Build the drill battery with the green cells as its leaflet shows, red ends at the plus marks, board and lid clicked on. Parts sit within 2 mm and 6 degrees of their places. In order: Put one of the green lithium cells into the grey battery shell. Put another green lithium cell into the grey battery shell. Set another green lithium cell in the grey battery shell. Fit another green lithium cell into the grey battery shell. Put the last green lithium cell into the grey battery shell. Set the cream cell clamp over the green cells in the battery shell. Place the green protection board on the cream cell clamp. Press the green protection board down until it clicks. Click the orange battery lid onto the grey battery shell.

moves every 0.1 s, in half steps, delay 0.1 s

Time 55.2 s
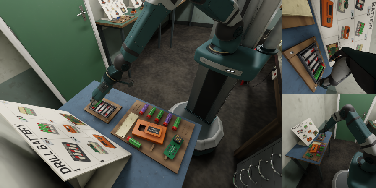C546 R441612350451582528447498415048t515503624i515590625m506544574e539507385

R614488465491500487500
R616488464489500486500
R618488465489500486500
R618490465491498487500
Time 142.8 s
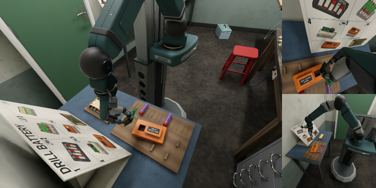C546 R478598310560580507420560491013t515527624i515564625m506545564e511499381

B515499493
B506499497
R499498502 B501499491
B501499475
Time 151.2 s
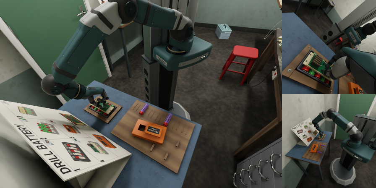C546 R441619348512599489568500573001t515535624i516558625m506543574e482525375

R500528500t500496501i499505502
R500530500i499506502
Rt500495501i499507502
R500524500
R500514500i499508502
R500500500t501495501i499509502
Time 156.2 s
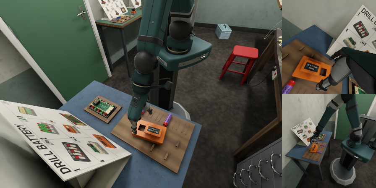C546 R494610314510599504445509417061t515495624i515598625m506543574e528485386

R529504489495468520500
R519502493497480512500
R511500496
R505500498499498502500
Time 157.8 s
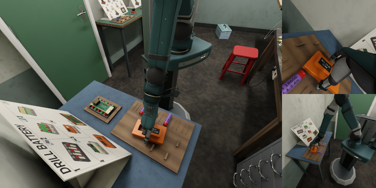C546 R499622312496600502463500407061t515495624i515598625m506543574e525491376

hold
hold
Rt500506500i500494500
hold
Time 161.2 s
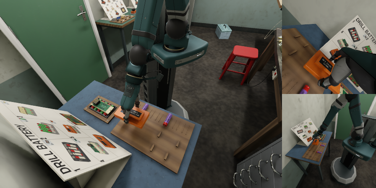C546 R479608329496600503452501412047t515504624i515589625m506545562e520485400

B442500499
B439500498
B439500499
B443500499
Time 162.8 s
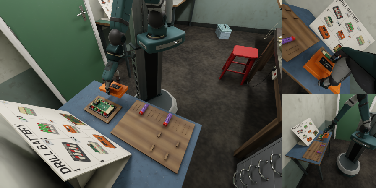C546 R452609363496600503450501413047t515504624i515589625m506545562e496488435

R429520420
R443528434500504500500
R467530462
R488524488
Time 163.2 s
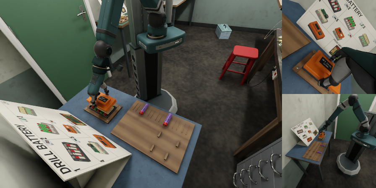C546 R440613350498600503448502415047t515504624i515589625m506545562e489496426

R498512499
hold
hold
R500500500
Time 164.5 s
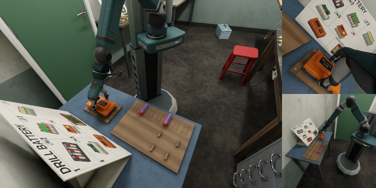C546 R440618349497600503448501415047t515504624i515589625m506545562e486500423

R497502501
hold
R498502499
R499502497
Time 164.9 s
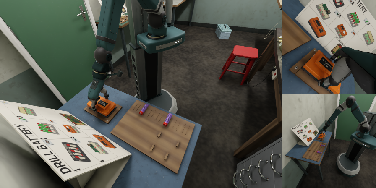C546 R439618349497600503448501415047t514504624i515589625m506545562e486500423

R502502496
R504502500
R503504504
R500506504
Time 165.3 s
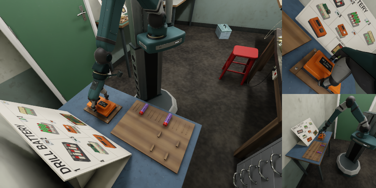C546 R440619349497600503448501415047t514505624i515589625m506545562e486500422

R497506501
R498504499
R498504499
R500504500
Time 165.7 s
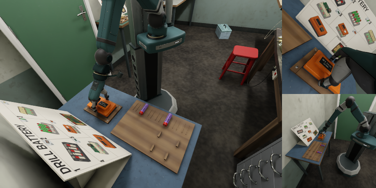C546 R439620349497600503448501415047t514505624i515589625m506545562e485501422

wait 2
Rt501529497i503470497m500500501
Rt502535495i504464494
R500504500t502537495i504463494
Rm500501500
R503508499500500500500
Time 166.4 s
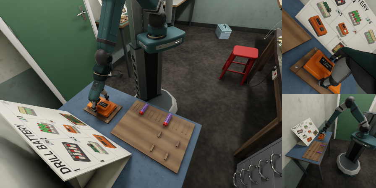C546 R439621349497600502448500415046t514505624i516588625m506545563e485501422

R503512499
R503516499
R503520499
R503524499
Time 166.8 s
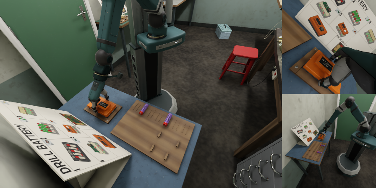C546 R439621349497600502447500415047t514505624i516588625m506545563e485502421

R503524499
R503524499t503537494
hold
R503516499
R503508499
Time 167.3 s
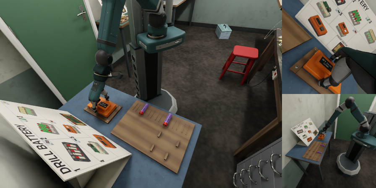C546 R439621349497600502447500415047t514505624i516588625m506545563e485502421

R503502499
R503498499t502528497i501472497
R503498499t500510500i500490500
Rt500499500i500501500
Rt500497500i501503500
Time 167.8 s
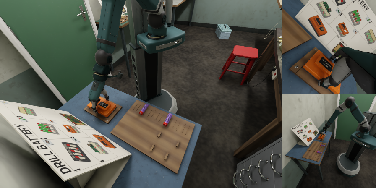C546 R439621349497600502448500415048t514504624i515589625m506545563e485501422

Rt500495500i501504500
Rt500489500i500511500m500499505
Rt501492500i500509500m500498507
Rt501496500i499505500m500498507
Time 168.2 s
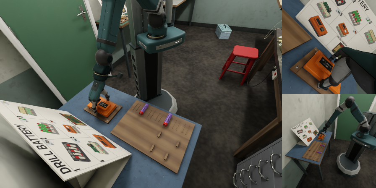C546 R439621349497600502448500415057t514498624i516595625m506545564e485501422

Rt501501500i500499500m500500506
Ri499499500m500500504
Rm500500503
hold
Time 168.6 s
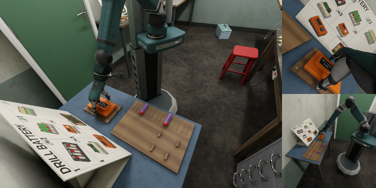C546 R439621349497600502448500415062t515494624i515599625m506543573e485501422

hold
hold
hold
R499500502
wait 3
R500484500
R503466504t500495499i501505499
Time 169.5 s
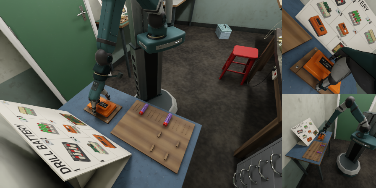C546 R439621349497600502448500415062t515494624i515599625m506543574e485501422

R513444519t500493499i501506499
R525424540
R539416562i500502499
R550418578
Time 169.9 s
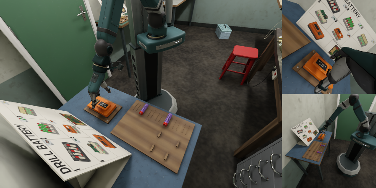C546 R443607355497600502448500415071t515488623i516604624m506543574e494490434

R550424581501502498500
R547432575
R536450555
R522470533
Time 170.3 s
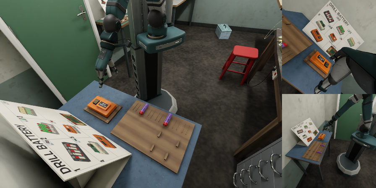C546 R454591371497600501447499415070t515488623i516602625m506543574e506480453

R508488515
hold
hold
R500500500
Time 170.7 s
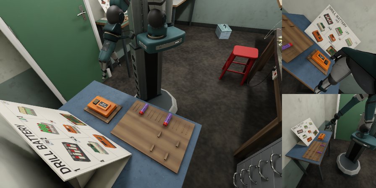C546 R456588374497600502447500415070t515488623i516602625m506543574e508479455

hold
hold
hold
hold
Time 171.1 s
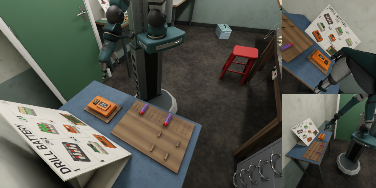C546 R456588374497600502447500415070t515488623i516602625m506543574e508479455

hold
hold
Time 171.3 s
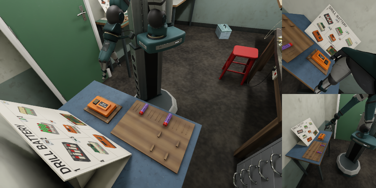C546 R456588374497600502447500415070t515488623i516602625m506543574e508479455

hold
hold
hold
hold
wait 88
done
